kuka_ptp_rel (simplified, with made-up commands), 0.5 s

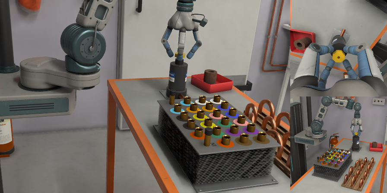R joints 40 -56 16 92 0 73 -142, 560 1 174, -1 0 -100, -93 37 0, 47, tips 0 -34 158, 33 0 157, 0 33 157, -33 0 157. Torso joints 594. Base. Camera 44 -1222 531, 28 88 -38, 96 -28 6

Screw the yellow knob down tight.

PTP_REL {A1 -0.81, A2 0.94, A3 -0.62, A4 0.77, A5 0.26, A6 -0.29, A7 9.38}
GRIP(19.9)
SET_thumb({thumb_x 0.0, thumb_y 10.8, thumb_z 0.0})
SET_index({index_x -7.7, index_y 0.0, index_z -0.1})
SET_middle({middle_x 0.0, middle_y -8.1, middle_z 0.1})
SET_ring({ring_x 8.9, ring_y 0.0, ring_z -0.1})
